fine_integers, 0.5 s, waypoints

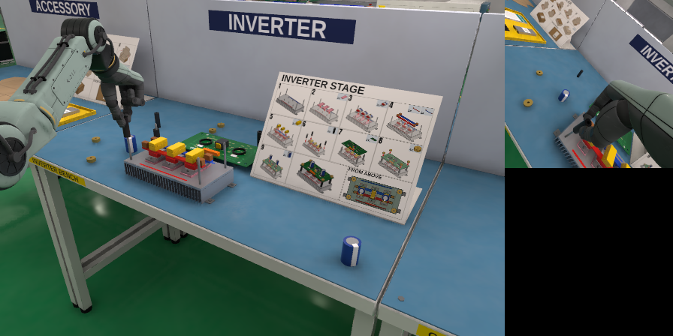R 543 212 168, 3 0 -100, 94 33 3, 4, tips 20 38 148, 22 69 150, 8 54 76, -13 51 67. Base. Camera -74 -586 517, 74 48 -46, 54 -84 0
54280,21165,16760,18006,25475,309,430,2019,3815,14816,2220,6871,15040,824,5437,7551,-1343,5132,6741,0,0,0

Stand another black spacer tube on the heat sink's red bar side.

54278,21148,12669,18005,25470,314,0,2245,4912,14515,2352,5861,14720,823,5349,7606,-1338,5048,6796,-2,0,1
